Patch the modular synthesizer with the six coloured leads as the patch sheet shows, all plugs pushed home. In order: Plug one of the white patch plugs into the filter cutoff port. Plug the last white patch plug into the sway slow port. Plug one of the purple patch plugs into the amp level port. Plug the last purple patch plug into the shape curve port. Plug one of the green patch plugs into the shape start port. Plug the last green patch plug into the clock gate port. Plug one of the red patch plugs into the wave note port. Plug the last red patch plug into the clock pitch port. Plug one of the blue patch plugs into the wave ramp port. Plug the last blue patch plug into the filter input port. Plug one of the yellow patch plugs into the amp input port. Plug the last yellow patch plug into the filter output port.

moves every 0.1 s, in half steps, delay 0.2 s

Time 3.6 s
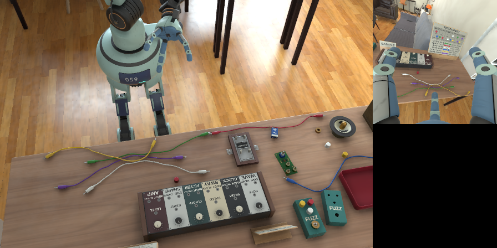C553 R482699468490529405403519515142t500418647i571541647m429541647e425629557

hold
B503502500
B512508500
B524515500
B534522500
B542528500
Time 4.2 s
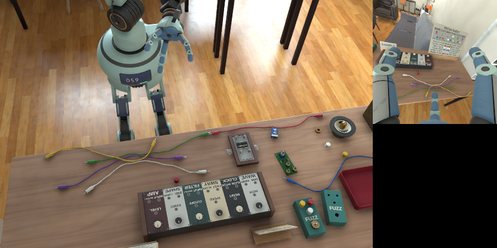C553 R484699467491528405403519515142t500418647i571541647m429541647e427629555

B548531500
B549532500
B548531500
B543528500
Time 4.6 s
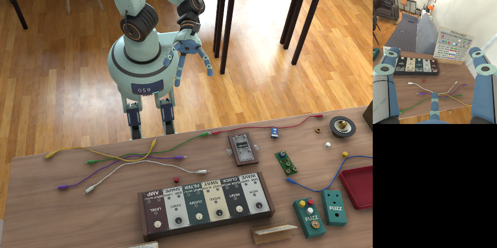C553 R500699449490529405403519515142t500418647i571541647m429541647e441629540

B537524500
B527517500
B516510500
hold
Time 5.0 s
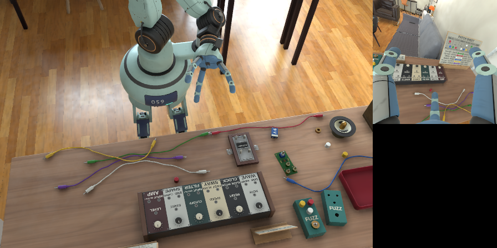C553 R515699433490529405403519515142t500418647i571541647m429541647e456629523

hold
B500500500
hold
hold
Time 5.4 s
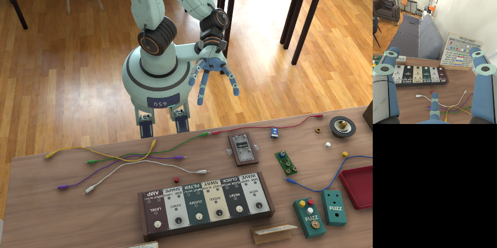C553 R516699432490528405403519515142t500418647i571541647m429541647e460629520

hold
hold
hold
hold
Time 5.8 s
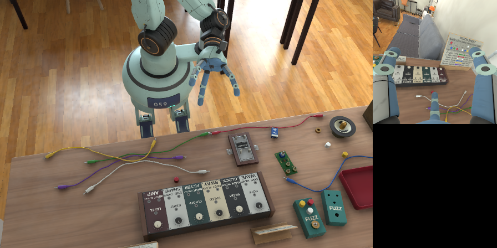C553 R517699431490529405403519515142t500418647i571541647m429541647e460629519

hold
hold
R497498497502508493500t500503500i497498500m503498500
R494496492505516485500t500512500i490494500m510494500
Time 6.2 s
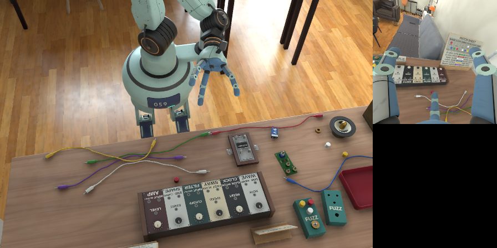C553 R517699431490529405403519515142t500418647i571541647m429541647e460629519

R489494491509524479500i490494500m510494500
R485492489509532474500t500510499i491495499m509495499
R485492486508538469500t500506500i491495500m509495500
R486492483508542467500t500505500i490495500m510495500
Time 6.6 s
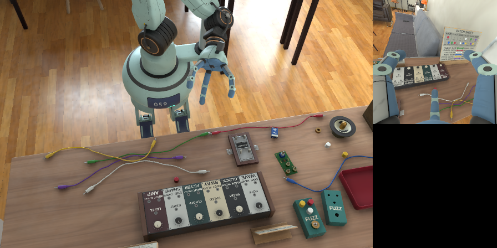C553 R515698429481535408409530530124t500430647i561535647m439535647e461629519

R483492483507544465500t500505500i490494500m510494500
R484494485505546466500t500507500i490494500m510494500
R485494486502546469500t500508500i490494500m510494500
R487496485502546469500t500508500i490494500m510494500
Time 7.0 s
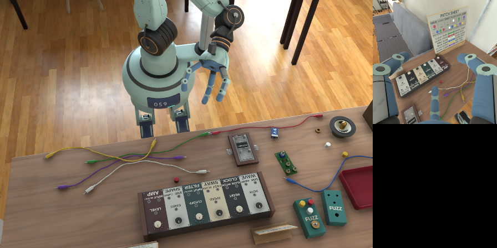C553 R511697426464547419433548557101t500437647i549528647m451528647e466629517

R485498486501546470500t500508500i490494500m510494500
R487498488499548472500t500509500i490494500m510494500
R490498488498548473500t500509500i489494500m511494500
R491498489496548474500t500511500i489494500m511494500
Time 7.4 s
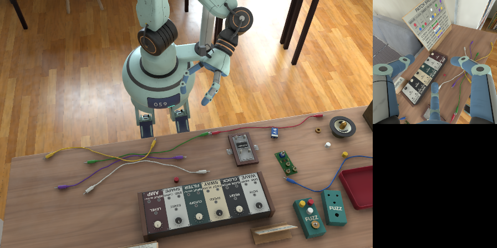C553 R507696424450558435470559575076t500447647i537521647m463521647e472629513

R491500489496550474500t500512500i489494500m511494500
R492502491496550477500t500512500i489494500m511494500
R492504491496550477500t500512500i495497500m505497500
R491504489495552478500t500513500i495497500m505497500
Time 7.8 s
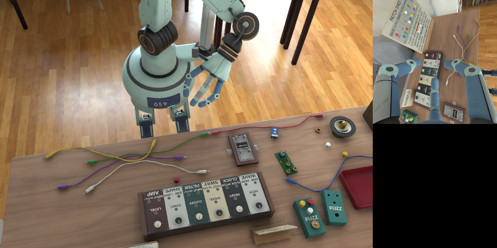C553 R505696422442568454512562577047t500461647i524514647m476514647e479630508

R491506489493552480500i499499500m501499500
R492510491493552480500t500507497i489493495m511493495
R491512492493552482500t500504500i499499500m501499500
R491512492494552484500t500507498i492496497m508496497
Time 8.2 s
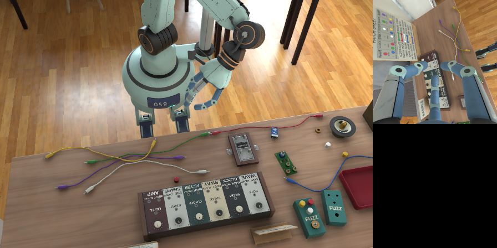C553 R503698421440576474550560562029t500475647i519511647m481511647e484632501

R492514491494552484500t500512496i487493493m513493493
R491514489493554485500t500499501i504502501m496502501
R489516491494554487500
R491518492495554488500t500494503
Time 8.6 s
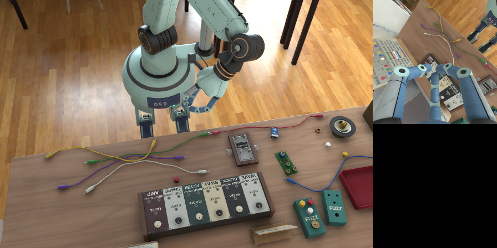C553 R501701420444583494577555533005t500486643i507504642m493504642e487634494

R491518492494554490500
R491520492494554490500
R492520494495554491500
R492522494495554491500
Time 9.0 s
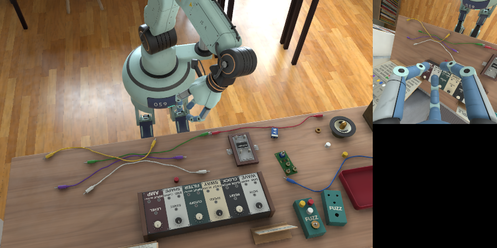C553 R499705418453587511588548495025t500479647i518510646m482510646e489637487

R492522494495556494500
R490524495496556493500
R492524494498556494500
R492524494498556494500
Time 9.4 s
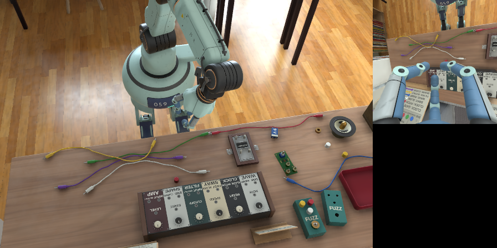C553 R498710417466590525580542458026t500479647i518510646m482510646e488640482

R492524494499554496500
R490524495499556496500
R492524497499556496500
R492524497502556496500
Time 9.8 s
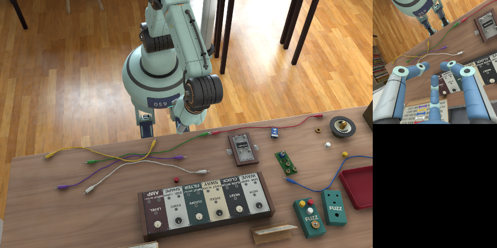C553 R497715416483592535557539427026t500479647i518510646m482510646e486642477

R493524495503554497500
R493526495503556497500
R493526498505556496500
R493524498505556496500
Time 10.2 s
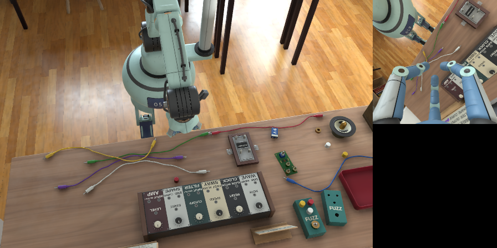C553 R496721415501592540523538411026t500479647i518510646m482510646e482643474

R495524497505556496500
R496524498507554496500
R494524500507554496500
R494524500509556495500
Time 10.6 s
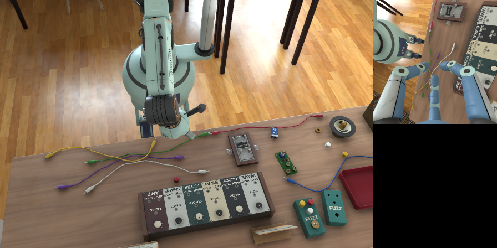C553 R495726415521590539485542410026t500479647i518510646m482510646e478643473

R496522501509554495500
R497522500509554495500
R497522500510554494500
R497520500512554492500
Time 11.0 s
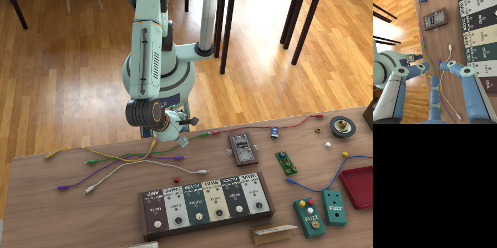C553 R495731415539586532452549427026t500479647i518510646m482510646e474643474

R498520501515552493500
R500520503513554491500
R500520503513554491500
R500520503515550490500
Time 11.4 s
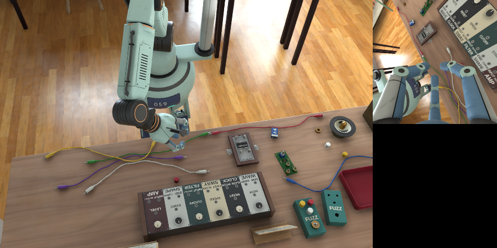C553 R495736415555581521431558458026t500479647i518510646m482510646e471642475

R501520502513542491500
R504520502509532492500
R507524502505518496500
R507526502
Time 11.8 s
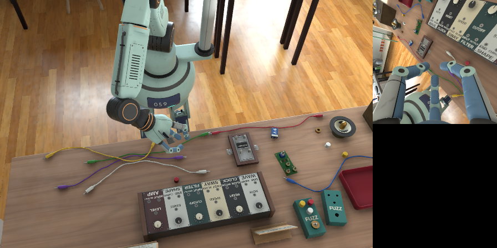C553 R495740414566575508426566489026t500479647i518510646m482510646e469641477

R506516500
R503506500500500500500
hold
hold
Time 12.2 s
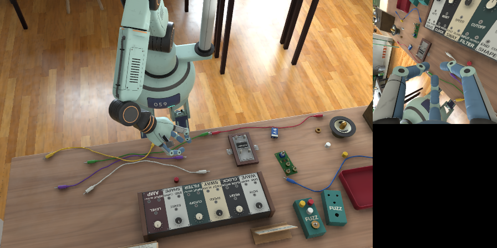C553 R497744415567574505426567494026t500479647i518510646m482510646e469642476

R504520499
R510542499
R513562500500498500500
R516578500
R519592497498498501500
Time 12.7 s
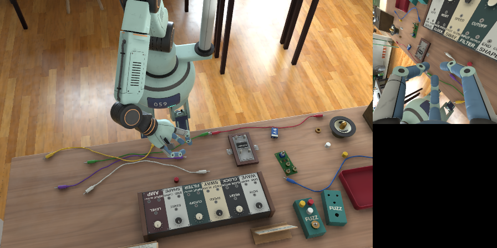C553 R498749415567574505426567494026t500479647i518510646m482510646e469643473

R520600499498498501500
R520592502500498500500
R517580501500498500500
R513564502
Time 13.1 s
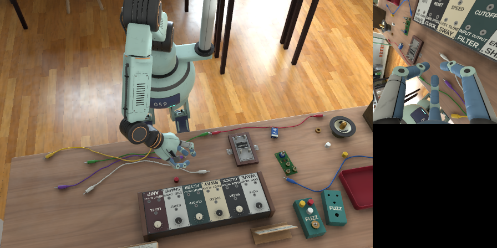C553 R502768414567574506426567493026t500479647i518510646m482510646e469652461

R508546501
R504522502
R501508502
hold
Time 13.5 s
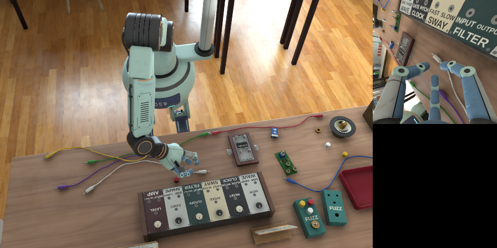C553 R505782414567574507426567492026t500479647i518510646m482510646e470661453

hold
R511514501
R522530505
R526536506
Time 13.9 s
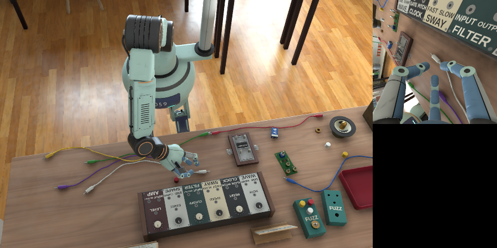C553 R505783415567574507426567492026t500479647i518510646m482510646e470662452

R525536505500502500500
R522530505
R518526503
R513518502
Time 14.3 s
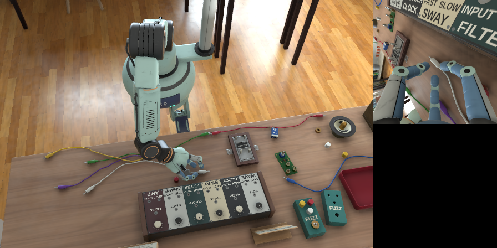C553 R510791415567574507426567492026t500479647i518510646m482510646e472666449

R510514502
hold
Ri501505502m498505502
Ri502506503m498506503
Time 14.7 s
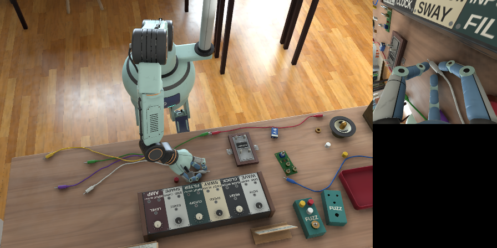C553 R513794416567574506426567493022t500479647i517507645m483507645e474669447

Ri502507503m498507503
R503508500t500505500i498504503m502504503
R504512499i497502502m503502502
R506516500t500505500i496502502m503502502
R504516502t500505500i496502501m504502501
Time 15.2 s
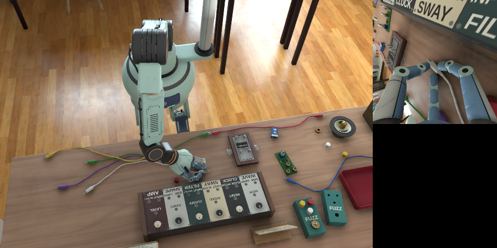C553 R513794416567574506426567493018t500482647i516505645m484505645e474669447

R504514502t500503500i499504502m501505502
R504514502t500504498i497504500m503504500
Rt500506496i494503498m506503498
hold
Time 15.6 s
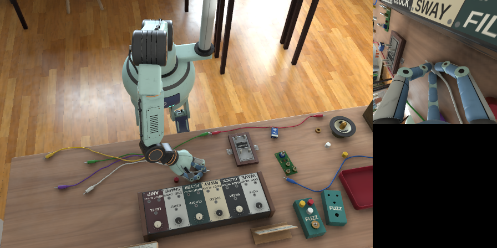C553 R513795416567574506427567492011t500484648i512501645m488501645e474670446

R504514502t500506497m505503499
hold
hold
R503492500
R503472500500498506500
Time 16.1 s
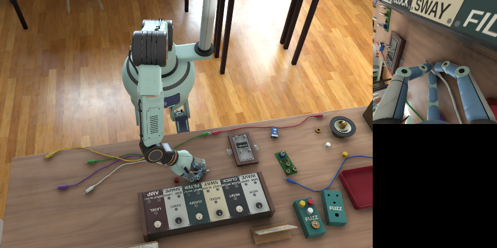C553 R513796416567574506427568492010t500484646i512500644m488500644e474670446

R503452500497488515500i494500498m506500498
R501442502495478528500t500503499i493499497m507499497
R496434498493472538500i492498497m508498497
R488426495490470540500t500503499i491497496m509498496
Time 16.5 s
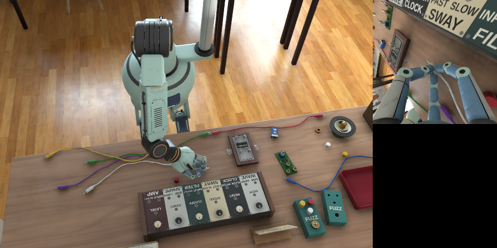C553 R513789416561579509422561487007t500490644i512504645m488504645e476664450

R479426494487470540500
R474430494485470541500
R478434495483468541500m509498495
R488442495480468538500
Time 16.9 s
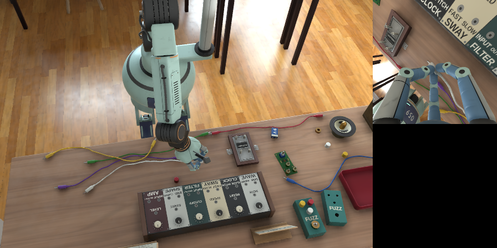C553 R509773415532594512413534465006t500491644i511504645m488504645e481651463

R497446481479468537500
R504450465477470535500i491498495m509498496
R513456447475470535500
R515464435472470532500
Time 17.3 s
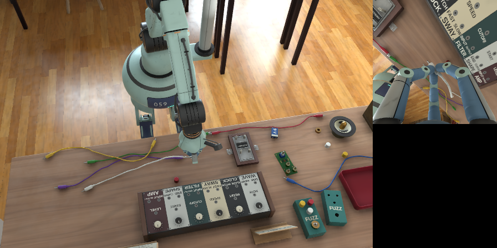C553 R506761412502600501419502442006t500491644i511504645m488504645e485643475

R514478430471470530500
R514490427468468530500
R514504425465468527500i491499496
R515512422463468524500
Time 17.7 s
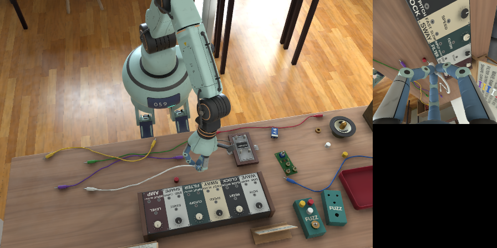C553 R508754397481596478437471428006t500491644i511504645m488504645e490643476

R509520437464470523500
R506524455463470521500i491498496
R503530479469474516500
R500538497478482508500
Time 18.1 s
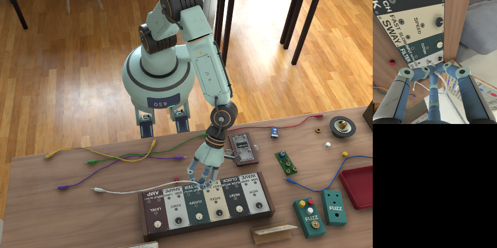C553 R511756381473581449462442428006t500491644i511504645m488504645e496648471

R500542503488490505500
R500542503496496501500
R500526500m510499496
hold
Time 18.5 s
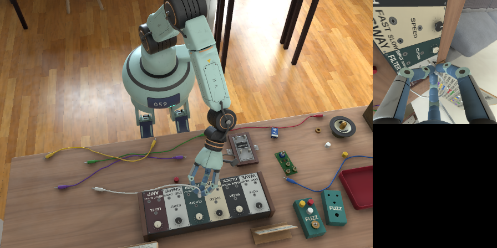C553 R511764379475572435474430433006t500491644i511504645m488504645e499651468

hold
R498502501
R497512497501500502500
R495522494504500502500
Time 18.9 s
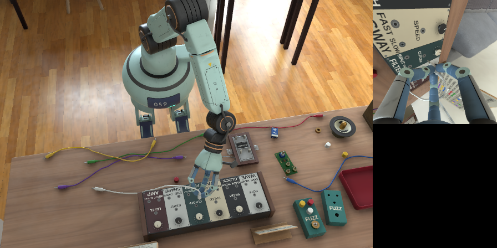C553 R511766379475572435473430433006t500491644i511504645m488504645e500653467

R494528492
R494528492503500500500
R493518495501500502500
R493512495
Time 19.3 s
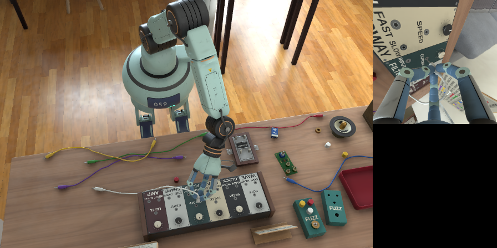C553 R510771378474573436474431432006t500491644i511504645m488504645e500655464

R492508494
R492506494
R496506498m510499495
R500506500
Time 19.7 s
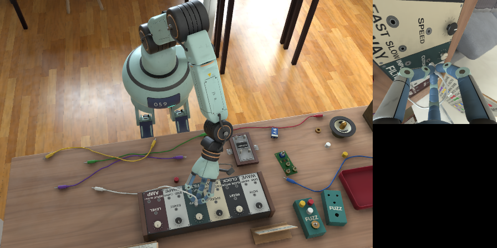C553 R508773377474573437474432432006t500492644i511504645m488504645e501658462

R501506502
R500506500
R500506500
Rm511498495
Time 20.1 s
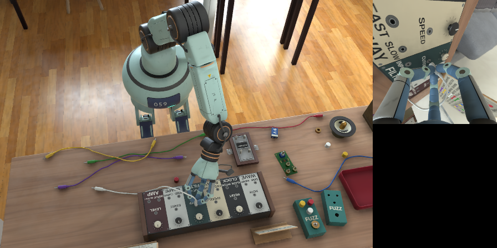C553 R508774377474573437474431432005t500492643i511505645m488504645e501658461

hold
hold
R500510500t500503498i487495492m515496492
R500516500i486494492m516495492
R500520500t500503498
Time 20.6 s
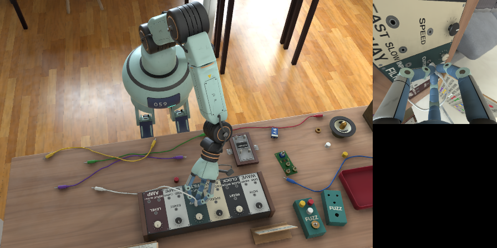C553 R508774377474573437474431432005t500492643i511505645m488505645e501658461

R500520500i486494492m516495491
R500524500t500501500
R500526500
R499522498m515494492
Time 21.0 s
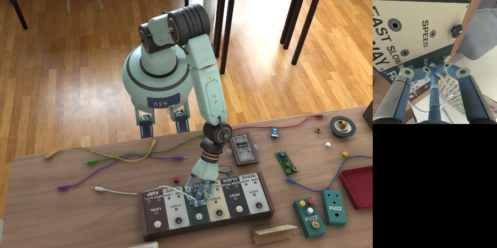C553 R508776377474572436474431432004t500494642i510506644m489506645e501660460

Rt500502499i487493493m513493493
hold
Rt500502499
R497514500t500501499i490494495m510495495
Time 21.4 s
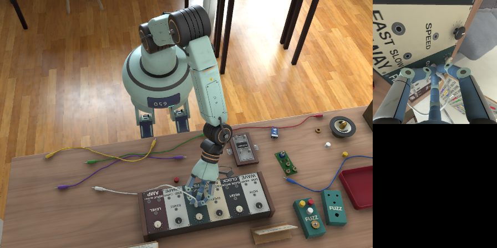C553 R509778377474572436474431433003t500495642i511506644m489506644e502661459

R497504500t500500501i496498499m504498499
R497496503t500498500i501500500m499501500
R497494503t500496500i502502500m497502500
R498496501t500495500i503503500m496503500
R501494504
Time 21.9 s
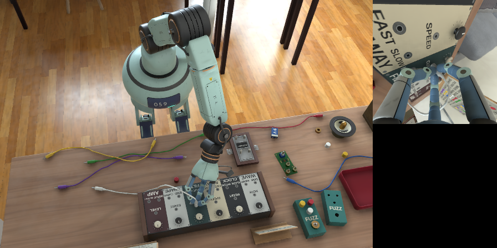C553 R509777378474573436474431432005t500495642i512506645m489506645e502660460

R503488510m499501500
R508478519
R511468528t500494502m499501500
R513458531t500492504i502501501m498502502
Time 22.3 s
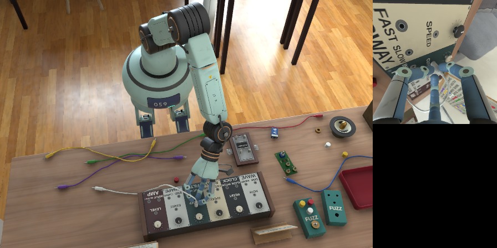C553 R509776379474573437474431432013t500490642i515509645m485508645e501658461

R512456529t500492504m497502502
R507472518t500495502i502501501
R502492506t500497501
hold
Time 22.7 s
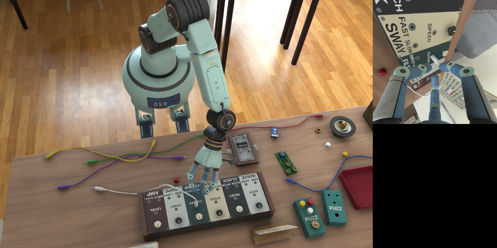C553 R511767385474573437474431432021t500483645i516510646m483510646e500652468

Rt500498500
R501496502t500499500
R505480509
R510462515501500502500
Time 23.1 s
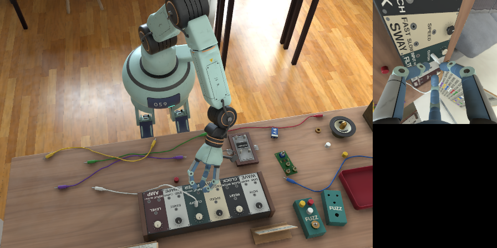C553 R512766386474573437474432432024t500480646i517510646m483510646e500651469

R508452519505494512500
R498452520511488525500
R475462516519484534500
R451472510523480539500
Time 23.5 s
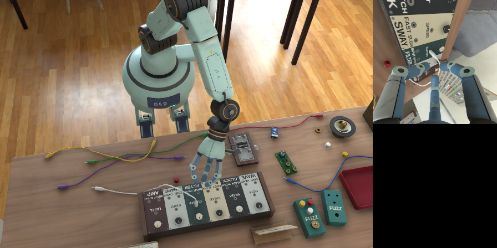C553 R513759389472573437478432430024t500479646i517510646m483510646e499647474

R425480504527478540500
R408486500529478541500
R409492499531478539500
R416496501532478538500
